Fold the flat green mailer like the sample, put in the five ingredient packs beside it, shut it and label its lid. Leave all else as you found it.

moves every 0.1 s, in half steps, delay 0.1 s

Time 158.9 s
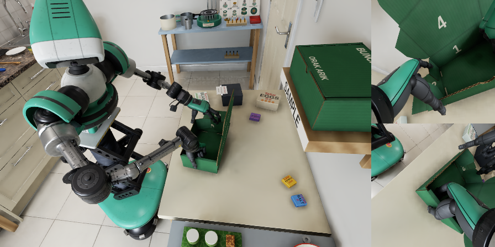C544 R488684381511594468510531594006t516537623i523559624m506556624r490540563l479539557e414624327 L502672434519598495405520524096t513523618i521396625m507385623r490460566l479461559e435657516

Rt502529486r500500497
Rr500500497l500500498
R502498498504498500500r500501497l500500498
R501496496512498500500
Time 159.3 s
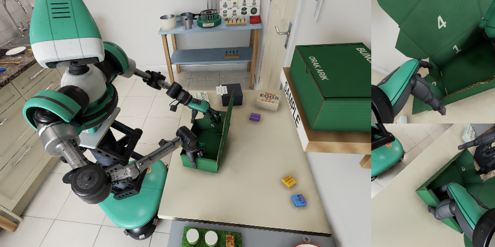C544 R488683381511595469509530595005t516537623i523559624m506556624r490541559l479540553e414624326 L502672434519598495405520524096t513523618i521396625m507385623r490460566l479461559e434657516

R499496494516498500500
R499494494518498500500m499487493r499501498l500501499
R500492496518498498500
R501492496518498498500
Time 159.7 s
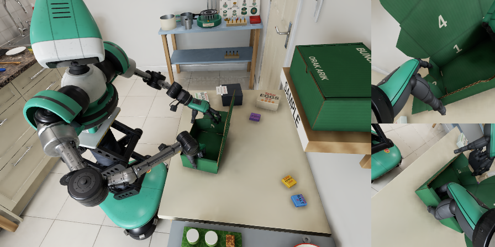C544 R488682381512597480507519598004t517536623i523558624m507554623r489544559l479541552e411626325 L502672434519598495405520524096t513523618i521396625m507383623r490460566l479461559e435657516

R501492496518500498500
R501492496518500498500t500531485i499491496m498490495r500500498l500501499e487500490
R500494498t500531485i499492497m498492496r500500498
Rr500499499
